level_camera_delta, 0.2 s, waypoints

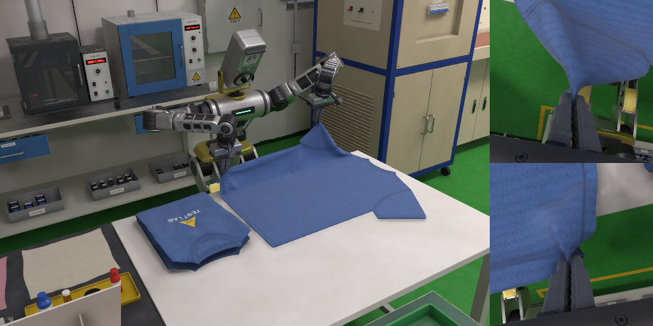R -108 773 1565, -13 96 24, -88 0 -48, 3. L 281 676 1821, -13 96 24, -88 0 -48, 4. Base. Camera 854, -1 43 90, 100 3 0

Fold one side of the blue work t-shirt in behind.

R504499492504499502498 L509500486504500502499 B500500500
